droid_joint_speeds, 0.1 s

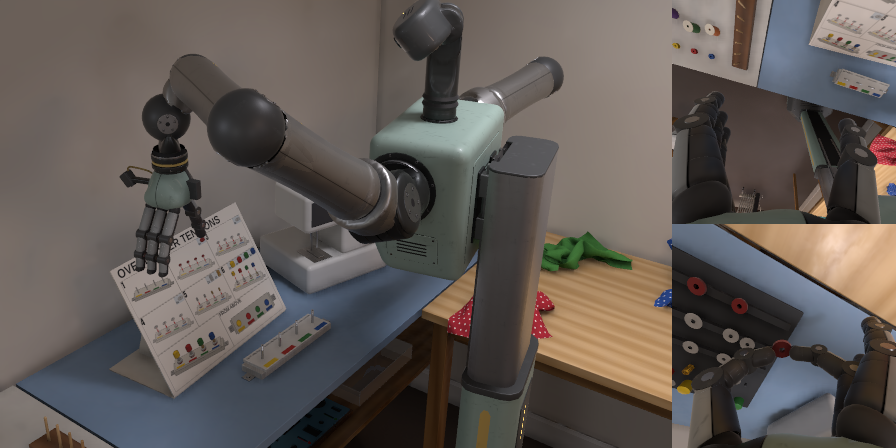R joints 65 116 -107 104 -49 1 -31, 158 -646 77, 1 -1 -100, -32 95 -1, 14, tips 0 -19 129, 23 89 139, 0 13 130, -23 91 139. L joints 161 54 -140 121 -84 37 -128, 409 338 429, 0 0 -100, 0 -100 0, 126, tips 0 76 145, 23 -74 147, 0 -74 147, -23 -74 147. Torso joints 812. Base. Camera -312 1330 1047, 35 -83 -43, -92 -40 2

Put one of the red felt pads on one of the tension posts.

[-0.03, 0.07, 0.48, 0.75, -0.45, -0.26, 0.65, 1.00, 0.000, 0.000, 0.000, 0.000, 0.000, 0.000, 0.000, 0.000, 0.000, 0.000, 0.000, 0.000, -0.02, -0.02, 0.01, -0.01, 0.01, 0.00, 0.01, 0.00, 0.000, 0.000, 0.000, 0.000, 0.000, 0.000, 0.000, 0.000, 0.000, 0.000, 0.000, 0.000, 0.000, 0.000, 0.000, 0.00]
